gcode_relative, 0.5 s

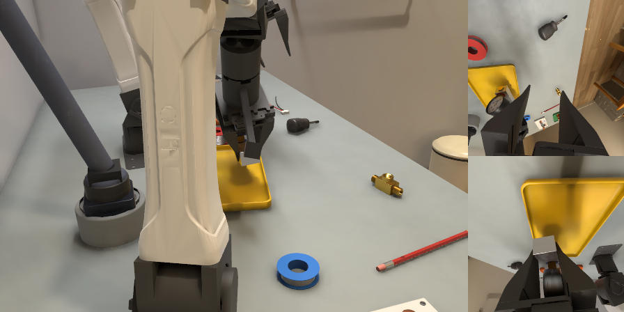R 226 50 67, 11 45 -88, -99 6 -9, 32. L 345 234 184, 28 -32 -91, 87 -32 38, 52. Camera 38 -570 351, 23 88 -41, 96 -27 -4

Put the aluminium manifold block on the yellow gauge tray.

T1 G91 G1 X-38.5 Y-2.6 Z-34.8 A2.0 B4.6 C-9.3 S21.8
